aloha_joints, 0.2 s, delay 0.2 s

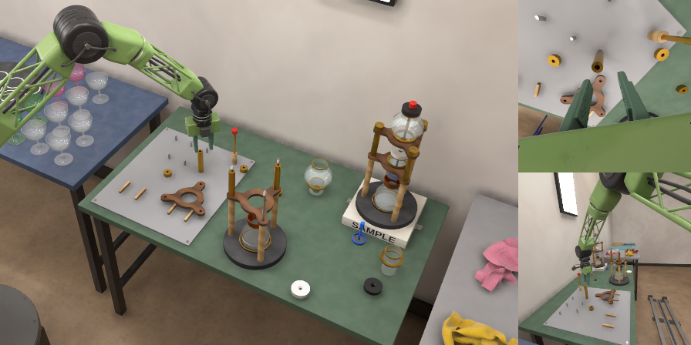R joints -9 48 90 0 43 -81, 938 135 123, 0 0 -100, 100 -1 0, 42. Torso joints 571. Base. Camera 559 -1426 1556, 26 67 -69, 95 -32 4
[-0.152, 0.835, 1.564, 0.000, 0.744, -1.406, 0.41, 0.571, 0.000, 0.000, 0.000]

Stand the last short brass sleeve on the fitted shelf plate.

[-0.172, 0.842, 1.580, 0.001, 0.722, -1.369, 0.41, 0.571, 0.000, 0.000, 0.000]
